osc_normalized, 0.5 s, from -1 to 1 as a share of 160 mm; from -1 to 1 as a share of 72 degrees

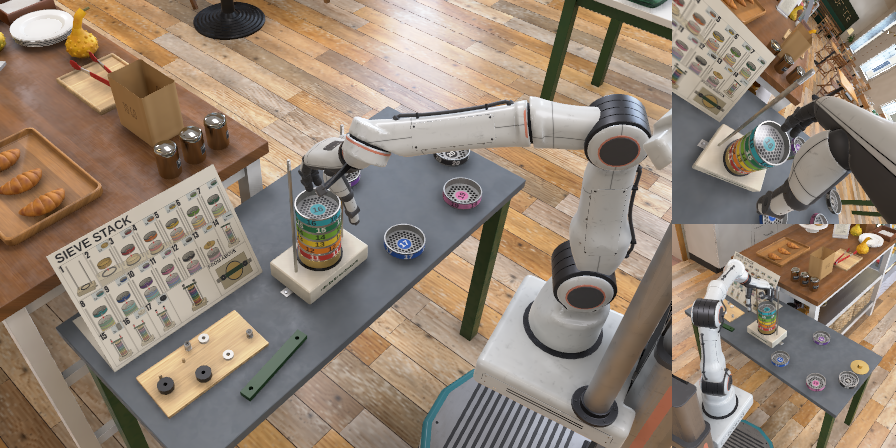R 592 106 277, -4 -16 -99, 95 -32 1, 120, tips 22 -5 176, 34 137 178, 9 137 177, -14 57 90, -31 56 80. Base. Camera 7 1006 1303, 38 -59 -72, -84 -54 0

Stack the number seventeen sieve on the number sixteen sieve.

[-0.431, -0.261, -0.140, -0.004, -0.001, -0.183, -0.77, 0.000, 0.000, 0.000, 0.000, 0.000, 0.000, 0.000, 0.000, 0.000, 0.001, -0.001, 0.017, 0.001, -0.001, 0.021, 0.000, 0.000, 0.000]
